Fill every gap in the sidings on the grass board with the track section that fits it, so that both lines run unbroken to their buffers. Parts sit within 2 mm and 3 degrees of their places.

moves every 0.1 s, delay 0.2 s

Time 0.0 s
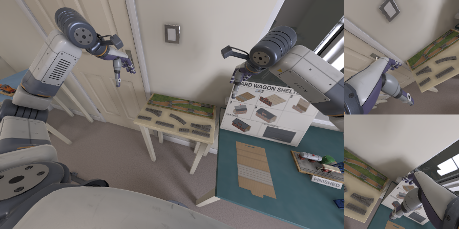C548 R567573358500600500531500595096t515488623i521606624m504606625r487607622l472604602e614554278 L447566368500600500469500405096t515512623i521394624m504394625r487393622l472396602e383566308

hold
B500500494
B500500479
B500500460
B500500446
B500500443
B500500451
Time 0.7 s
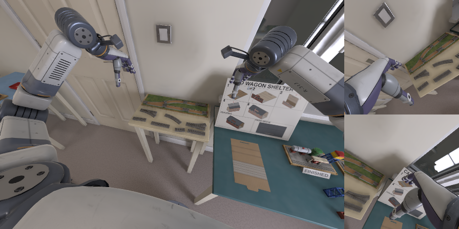C548 R567573358500600500531500595096t515488623i521606624m504606625r487607622l472604602e614554278 L447566368500600500469500405096t515512623i521394624m504394625r487393622l472396602e383566308

B500500467
hold
hold
hold
hold
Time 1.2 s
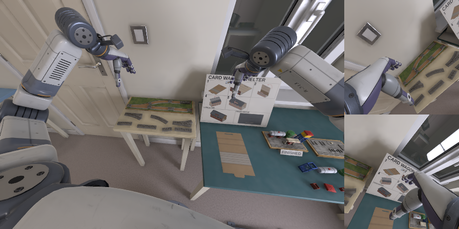C548 R567574358500600500531500595096t515488623i521606624m504606625r487607622l472604602e614554278 L447566368500600500469500405096t515512623i521394624m504394625r487393622l472396602e383566308

hold
hold
Lm500503500
Li498500500m500520498r500513502l500503502
Li496500500m500547483r500546492l502524507
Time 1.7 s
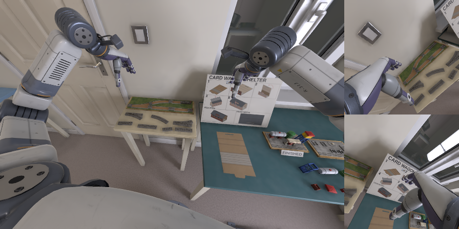C548 R567574358500600500531500595096t515488623i521606624m504606625r487607622l472604602e614554278 L447566368500600500469500405096t515512623i521394624m504395625r487393622l472396602e383566308

Li495500500m502557459r502562468l506556494
Li496500500m502541454r503551450l507562465
Lm502517466r502523453l505539452
Lr501505474l501511465
Lm500501495l500498486
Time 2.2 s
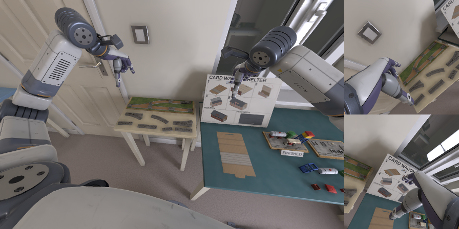C548 R567574358500600500531500595096t515488623i521606624m504606625r487607622l472604602e614554278 L447566368500600500469500405072t515512623i515395624m506456577r490460572l479462568e383566308

Lt500498501i500504501m500500498r500500497l500500495
L497506500500499500500t500488501i500517499l501500497
L492514500i500516498
L484526500500497500500t500487501i500514494
L478536499500496500500i501513484
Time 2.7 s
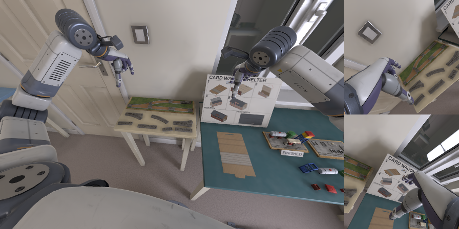C548 R567574358500600500531500595096t515488623i521606624m504606625r487607622l472604602e614554278 L445569368500600500470500405053t515502626i515411623m506456574r490460566l479461560e381566306

L474546499500495500500t500497498i501511486
L473551499500494500500t500494493i501510489
L473554499500494500500t500490486i501509497
L474556499500494500500t500489483i500506499
L476557499500494500500t500490487i500505500
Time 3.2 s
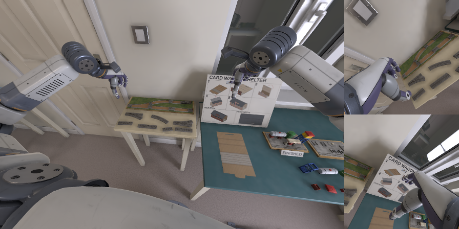C548 R567573358500600500531500595096t515488623i521606624m504606625r487607622l472604602e614554278 L434590368500600500478500402035t516491619i517427608m506456574r490460566l479461560e369557288

L478558500500494500500t501490494
L481559500501494500500t501492498i500501500
L483560500501494500500t500495499i501507498m500500499r500500498l500500499
L486559499500494500500t500498500i500501500m500500501r500500499
L489556500500494500500t501498500i500499500m500500501
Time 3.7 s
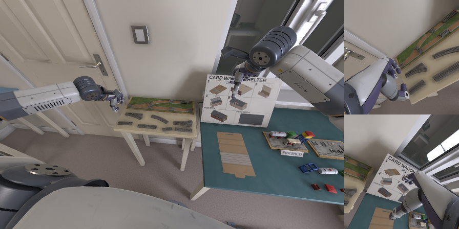C548 R567574358500600500531500595096t515488623i521606624m504606625r487607622l472604602e614554278 L423621368500600500489500401017t516477606i517434607m506456574r490460566l479461559e367549283

L494550500500495500500t501500500m500500501r500500501
L496543500501496500500t501499500l500500501
L498531500501497500500
L499522500t500499500
L500512500500499500500
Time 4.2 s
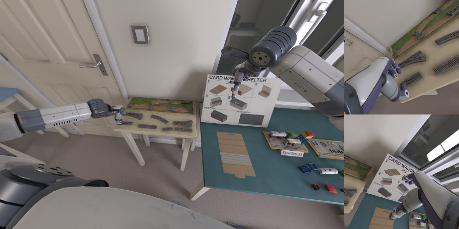C548 R567574358500600500531500595096t515488623i521606624m504606625r487607622l472604602e614554278 L420641367500600500496500400017t517475607i517431607m506456575r490460566l478461560e368560285

L500507500
hold
hold
hold
L501505500
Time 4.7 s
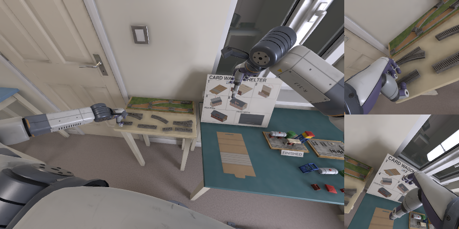C548 R567574358500600500531500595096t515488623i521606624m504606625r487607622l472604602e614554278 L420645368500600500496500400017t517475606i517431607m506456575r490460566l478461560e369563285

L501511499
L501515499
L500514500
L500510500
L500506500
L500503500
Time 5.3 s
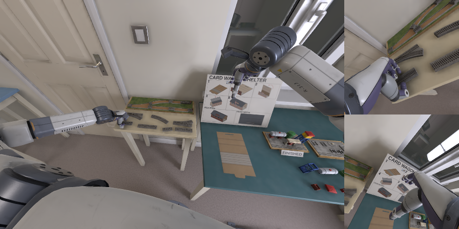C548 R567574358500600500531500595096t515488623i521606624m504606625r487607622l472604602e614554278 L420650367500600500496500400017t517475606i517431607m506456575r490460566l478461560e370567286

hold
hold
hold
Lt500495500i500505500
hold
hold
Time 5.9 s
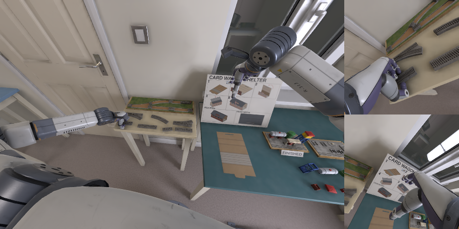C548 R567574358500600500531500595096t515488623i521606624m504606625r487607622l472604602e614554278 L420651367500600500496500400016t517474606i517432607m506456575r490460566l478461560e370568286

Lt500501500i500501500
Lt500500499i500503499m500500499r500499499l501500499
Lt500496497i501506497m500500497r500500497l501500497
L500499500t500493497i501507497
L500492500m500500497r500500497
L502484501t501492498i501508497m500500497r500500497l501500497
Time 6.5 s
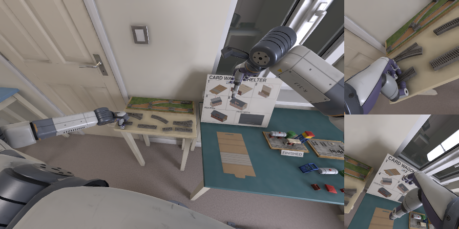C548 R567574358500600500531500595096t515488623i521606624m504606625r487607622l472604602e614554278 L420651367500600500496500400011t517472606i518436607m506457573r490460565l479461558e370568286

L513476505m500500497
L527476509500501501500m500500497r500500497
L543482513m500500497r500500497l500500498e516532517
L552491517500501502500e525544524
L558497519m500500497r500499497l500500498
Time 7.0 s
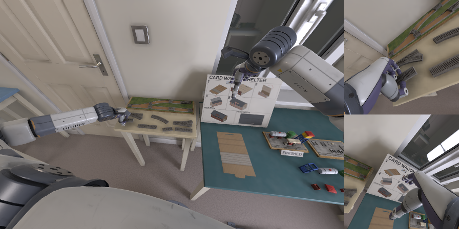C548 R567573358500600500531500595096t515488623i521606624m504606625r487607622l472604602e614554278 L427643370499600500496500400011t518472607i518436608m506456568r490460561l479461555e372571289

L559499519500502502500
L558500518m500500497l500499498
L558500518
L558501518501501501500m500499498r500499499
L558500519
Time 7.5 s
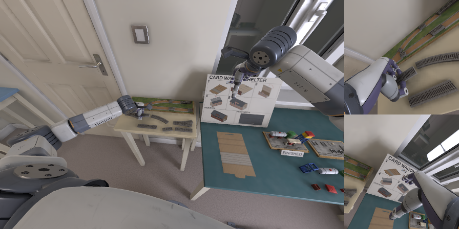C548 R567573358500600500531500595096t515488623i521606624m504606625r487607622l472604602e614554278 L454641378497600500494499400011t518471607i518436608m506456564r490460557l479460552e391592303

L558500519500502502500r499499499l500499499
L558500519
L558500518500501501500
L558500518501501501500r500498499l500499500e554502522
L556500518501501501500
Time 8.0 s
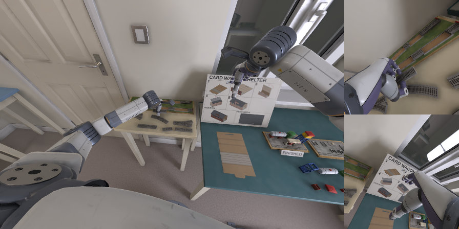C548 R567573358500600500531500595096t515488623i521606624m504606625r487607622l472604602e614554278 L485641388495600500492499400011t518471607i518436608m506455563r490458556l478459551e417601316

L553500517501501501500
L546501514501501501500
L538501512
L526503508
L518503505500501500500
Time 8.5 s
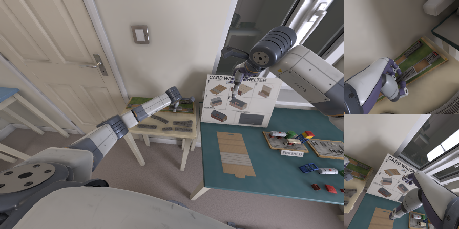C548 R567574358500600500531500595096t515488623i521606624m504606625r487607622l472604602e614554278 L509641396493600501490500401011t518471607i518436608m506455563r490457555l478458551e441599323

L509504503
L503504502
L500504500
hold
L499501500
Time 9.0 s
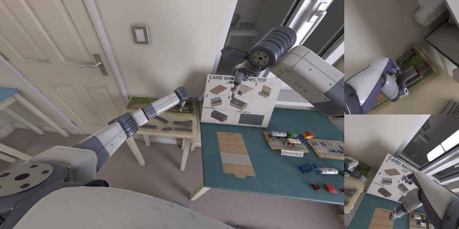C548 R567574358500600500531500595096t515488623i521606624m504606625r487607622l472604602e614554278 L514643397493600501489500401011t518471607i518436608m506455563r490457555l478458551e447599324

hold
hold
L500500500
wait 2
L500506500499500500500
L500510500498501499500
L501510499
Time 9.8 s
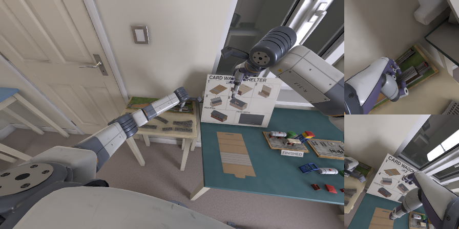C548 R567574358500600500531500595096t515488623i521606624m504606625r487607622l472604602e614554278 L514645397493600500489499401011t518471607i518436608m506455563r490457555l478458551e447599324

L502505500
L502503500500500497500
L501502500500500495500
L499503500500500494500
L499505500499500495500
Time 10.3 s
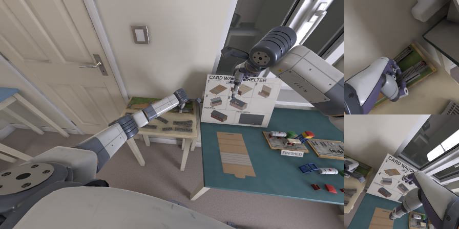C548 R567574358500600500531500595096t515488623i521606624m504606625r487607622l472604602e614554278 L514647397497600499488499401011t518471607i518436608m506455563r490457555l478458551e446600323

hold
L499502500
hold
L499502500500500500500
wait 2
Lt500496498i501504498
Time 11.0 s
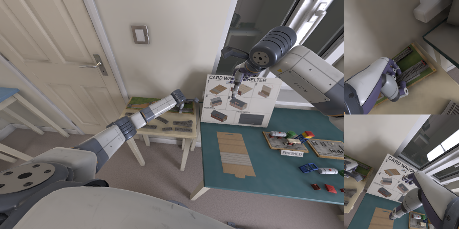C548 R567574358500600500531500595096t515488623i521606624m504606625r487607622l472604602e614554278 L514648397502600499488499401011t518472607i518436607m506455563r490457555l478458551e445602322

L500501500t499500500i500501500
Lt500502500i500498500
Lt500503500i500497500
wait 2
L500496499t500501500
L500488498
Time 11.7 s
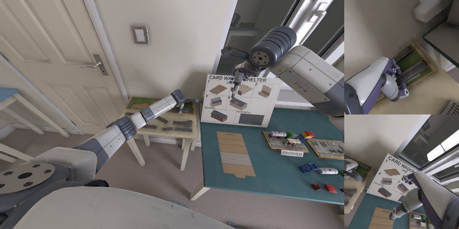C548 R567574358500600500531500595096t515488623i521606624m504606625r487607622l472604602e614554278 L514648397501600498488498401015t518474606i518433607m506455563r490457555l478458551e445602322

L500482488m500501502r500501502l500501501e491497502
L501483472501498500500m500501506r500502504l500501503e486503497
L502489455501497501500m500502507r500503505l500501504e483510491
L503495446501497501500m500501507r500502506l501502506
L502501447500497501500t499500500m500500506r500501504
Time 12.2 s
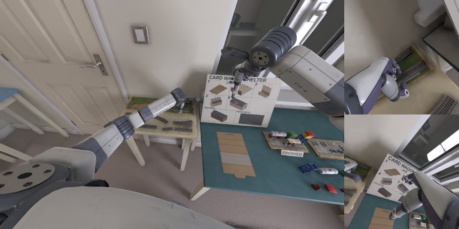C548 R567574358500600500531500595096t515488623i521606624m504606625r487607622l472604602e614554278 L515642388501600499490500400015t518475606i518433607m506457568r490459559l478459553e440603321

L502506453m500499504l501500503
L502509465500498501500r500500502l500500502
L501511478r500500502
L501510489m500500501r500500502
L500507496r500500502
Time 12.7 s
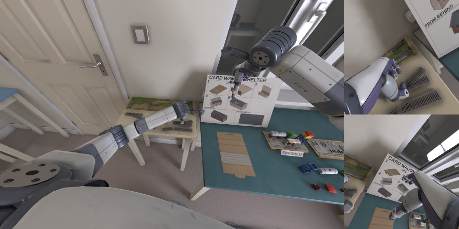C548 R567574358500600500531500595096t515488623i521606624m504606625r487607622l472604602e614554278 L515644368500600501494501400015t517474606i518433607m506457574r490460564l478460559e436610314

Ll501500501
L500502500
hold
hold
L500500500500499500500
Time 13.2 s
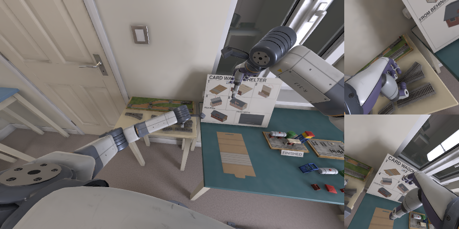C548 R567574358500600500531500595096t515488623i521606624m504606625r487607622l472604602e614554278 L515646367500600500494500400015t517474606i518433607m506457574r490460566l479460560e436610313

hold
hold
L502498501
L504497502
L505497502
L504501502
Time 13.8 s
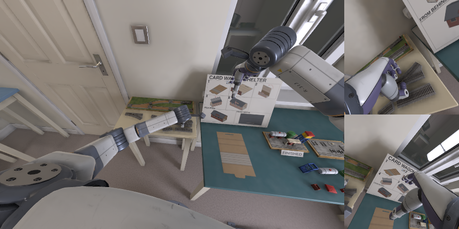C548 R567574358500600500531500595096t515488623i521606624m504606625r487607622l472604602e614554278 L516646367500600500495500400015t517474606i518433607m506457574r490460566l479460560e437610314

L502505501
L501509501
L500510500
L500507500
L500504502
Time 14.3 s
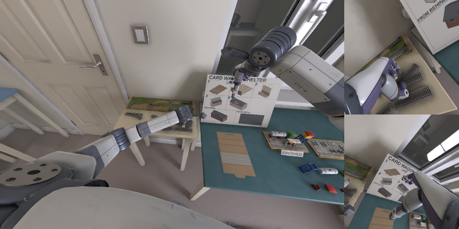C548 R567574358500600500531500595096t515488623i521606624m504606625r487607622l472604602e614554278 L517649368500600500495500400015t517474606i518433607m506457574r490460566l479460560e438611313

L500502504
L500501507
L501500510e501495505
L501500512
L501500512
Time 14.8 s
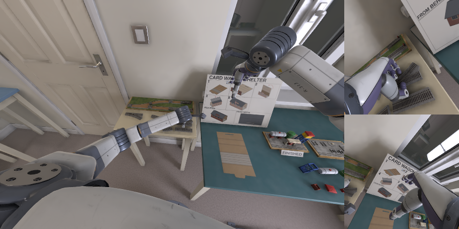C548 R567574358500600500531500595096t515488623i521606624m504606625r487607622l472604602e614554278 L517649371500600500494500400015t517475606i518433607m506457574r490460566l479460560e439610314

L500500509
L500499506
L500496503t500499500
L501493501
L500490501
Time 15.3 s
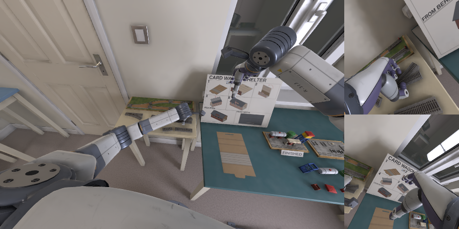C548 R567574358500600500531500595096t515488623i521606624m504606625r487607622l472604602e614554278 L517649374500600500495500400015t517474606i518433607m506457574r490460566l479460560e440609315

L500490500
L500493500
L500497500
hold
hold
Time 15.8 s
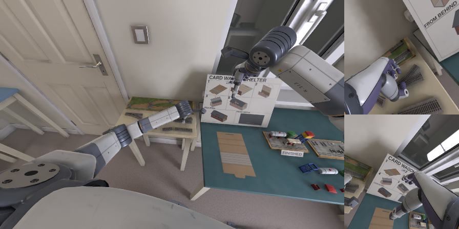C548 R567574358500600500531500595096t515488623i521606624m504606625r487607622l472604602e614554278 L518645374500600500495500400014t517474606i518433607m506457574r490460566l479460560e440608316

hold
L500501498500499500500t500506500i499494500
L499502497500498500500
L499503496499497499500
L499504497
L500506498500498500500
L500508499
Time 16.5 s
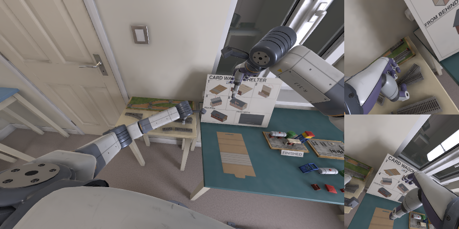C548 R567574358500600500531500595096t515488623i521606624m504606625r487607622l472604602e614554278 L517646373500600500497500400023t517479606i517427607m506457574r490460566l479460560e440609316

L500510500
L500510500
L500508500
L500505500
L500503500
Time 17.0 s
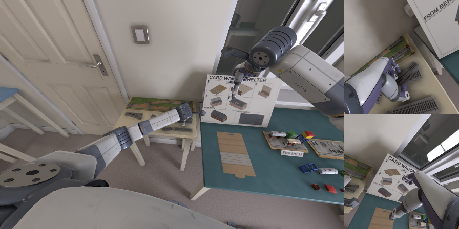C548 R567574358500600500531500595096t515488623i521606624m504606625r487607622l472604602e614554278 L517650373500600500499500400023t517480606i517427607m506457574r490460566l479460560e440610314

hold
hold
hold
Lt500495500i500505500
hold
hold
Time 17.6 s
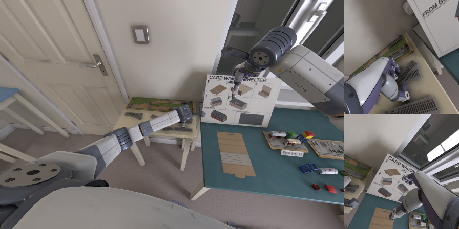C548 R567574358500600500531500595096t515488623i521606624m504606625r487607622l472604602e614554278 L517651373500600500499500400020t517478606i517429607m506457574r490460566l479460560e440610314

Lt500501500i500501500
Lt500498499i501503499m500500498r500500498l500500499
Lt500494498i501506498m500500497r500500497l500500497
L500496500t500493498i501507498m500500497
L499489500t501492498i501508498m500500497r500500497
L493480503m500500497r500500497l501499498
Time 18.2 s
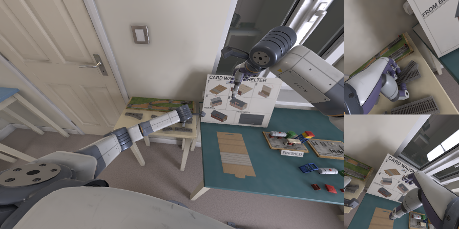C548 R567574358500600500531500595096t515488623i521606624m504606625r487607622l472604602e614554278 L517651373500600500499500400018t517476606i517431607m506457571r490460563l479460557e440610314

L482476508500500499500t501492498m500500497l501499498e483490507
L467479515m500500497r500500497l501499498e472488506
L454486520499499499500i501508497m500500497r500500497l500500498e463489502
L447493523e460490498
L445498524500499499500m500500497r500499497l500500498e459490495
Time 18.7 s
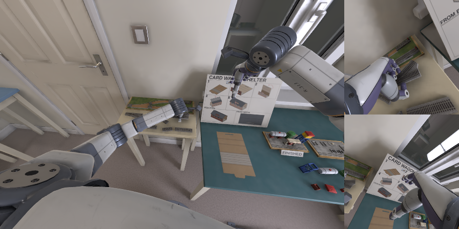C548 R567574358500600500531500595096t515488623i521606624m504606625r487607622l472604602e614554278 L506642377501600500499500400017t517476607i517431608m506457567r490460560l479459554e431606316

L445500524e461489493
L445500523500499499500e463488493
L445500524m500499498r500499499l500499498
L446500524500499498500
L445500524
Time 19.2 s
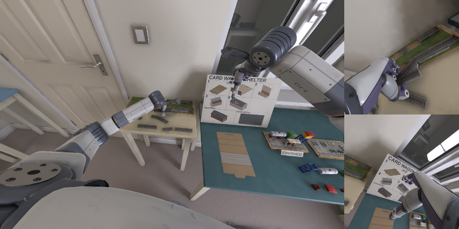C548 R567574358500600500531500595096t515488623i521606624m504606625r487607622l472604602e614554278 L480641389503600499500499400018t517476607i517431608m506456564r490459557l479459552e412601314

L445500523m500499499r499498499
L446500523500499499500
L448500523
L453501520
L461502517
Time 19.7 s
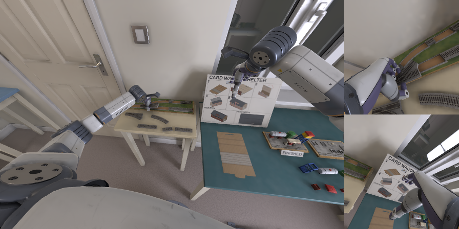C548 R567573358500600500531500595096t515488623i521606624m504606625r487607622l472604602e614554278 L454641400505600499501499400018t517476607i517431608m506455562r490457556l478458551e401595310

L471503513e492492499
L479504509500499499500
L488505505
L495505502
L499504501
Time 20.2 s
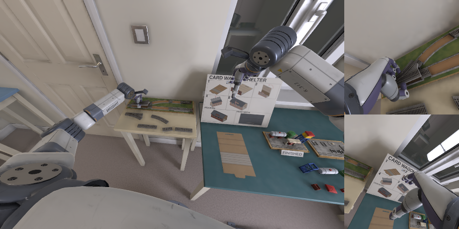C548 R567573358500600500531500595096t515488623i521606624m504606625r487607622l472604602e614554278 L440643406506600499502499400018t517476607i517431608m506455562r490457556l478458551e397592310

L500503500
L500502500
hold
hold
hold
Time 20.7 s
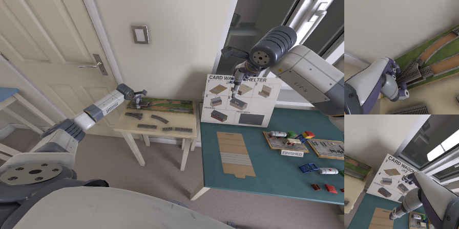C548 R567573358500600500531500595096t515488623i521606624m504606625r487607622l472604602e614554278 L440644407506600499502499400018t517476607i517431608m506455562r490457556l478458551e397592309

L501504500499501501500
L501507500498502501500
L500507500
L499503500
L498502500500500502500
L499503500501500504500
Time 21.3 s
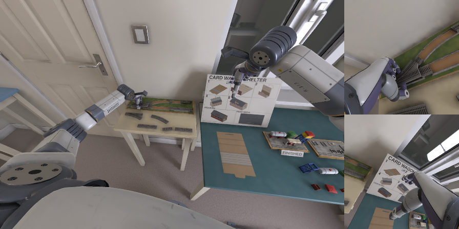C548 R567573358500600500531500595096t515488623i521606624m504606625r487607622l472604602e614554278 L440647406505600497500497400018t517476607i517431608m506455562r490457556l478458551e398593310

L500504500501500505500
L501505500501500504500
L501503500500500502500
L501502500
hold
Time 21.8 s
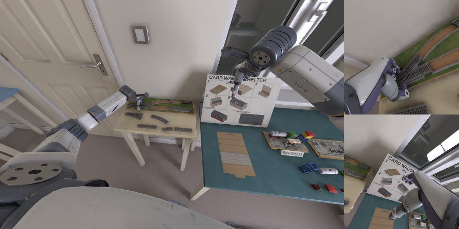C548 R567573358500600500531500595096t515488623i521606624m504606625r487607622l472604602e614554278 L439648407499600498501498400018t517476607i517431607m506455562r490457556l478458551e399593310

hold
hold
Lt500496499i501504499
L501501500t500499500i500501500
Lt500502500i500498500
Lt500503500i500497500
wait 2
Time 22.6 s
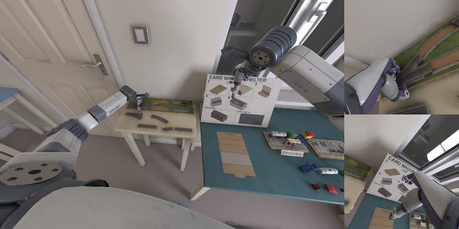C548 R567573358500600500531500595096t515488623i521606624m504606625r487607622l472604602e614554278 L440648407499600498501498400021t517478607i517430607m506455562r490457556l478458551e400593311

L500496500
L500489499i499499501
L503483491500501500500
L508483477500502500500m500501505r500501502l500501501
L515487462500503500500m500501506r500502506l500502505
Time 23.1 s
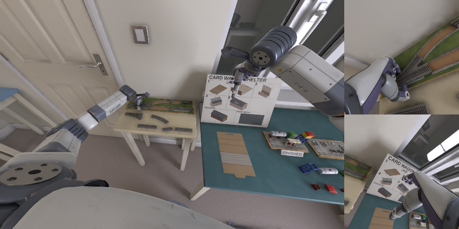C548 R567573358500600500531500595096t515488623i521606624m504606625r487607622l472604602e614554278 L440646406499600498501498400023t517479607i517428607m506455562r490457556l478458551e398592310

L519493452501503500500r500501505l500502504
L521498448500504500500t499499499m500500506r500501503l501501506
L521500446500504499500i500499500m500500506r500502504
L521500446500504499500m500501505l501500504e482493482
L521501448500504499500l500500502e485494485
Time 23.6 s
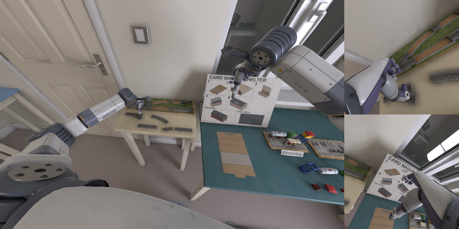C548 R567573358500600500531500595096t515488623i521606624m504606625r487607622l472604602e614554278 L448641386499600499495499400022t517479607i517428608m506456570r490459561l478461556e388591301

L518503454500503500500r500500502
L515506462500503500500l500500501
L511509473
L507511483r500499501
L504510491499501499500
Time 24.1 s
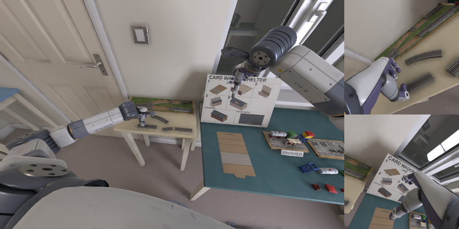C548 R567573358500600500531500595096t515488623i521606624m504606625r487607622l472604602e614554278 L457643363500600501490501401022t516479606i517427608m506457574r490461565l478461559e383590295

L502506497
hold
L500502500
hold
hold
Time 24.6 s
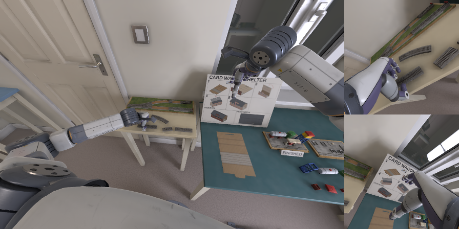C548 R567573358500600500531500595096t515488623i521606624m504606625r487607622l472604602e614554278 L458646361500600500489500401022t516479606i517427608m506457574r490460566l478461560e383591294

hold
L500504500
L500508500500501501500
L500511500
L500510500
L499507500
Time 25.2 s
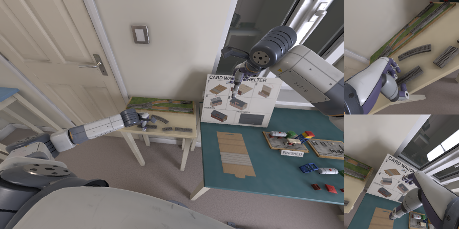C548 R567573358500600500531500595096t515488623i521606624m504606625r487607622l472604602e614554278 L458649361500600500488499401022t516479606i517427608m506457574r490460566l478461560e383592293

L499504500
hold
L500501500
hold
hold
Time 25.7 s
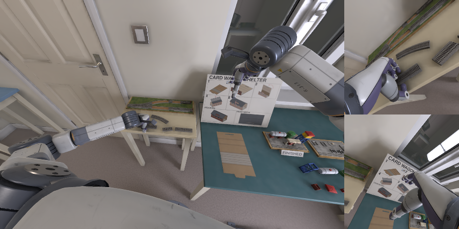C548 R567573358500600500531500595096t515488623i521606624m504606625r487607622l472604602e614554278 L458651361500600500488500401022t516479606i517427608m506457574r490460566l478461560e384592293

Lt501495500i501505500
hold
Li501505500
Li500505500
Li500505500
Lt499503500i500505500
